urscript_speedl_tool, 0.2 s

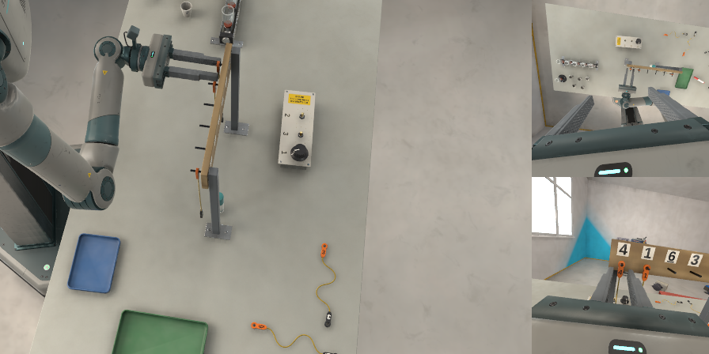R -58 1340 906, 99 0 -14, -14 0 -99, 33. L -77 888 976, 0 100 0, 14 0 -99, 128. Base. Camera 1652, 5 91 42, 100 -5 0

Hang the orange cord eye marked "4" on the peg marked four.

speedl(in_tool([0.001, 0.000, -0.080, 0.00, 0.00, 0.00]), a=5) # right
rq_move(189) # right
speedl(in_tool([0.000, 0.000, 0.000, 0.00, 0.00, 0.00]), a=5) # left
rq_move(0) # left
set_base([0.000, 0.000, 0.00])
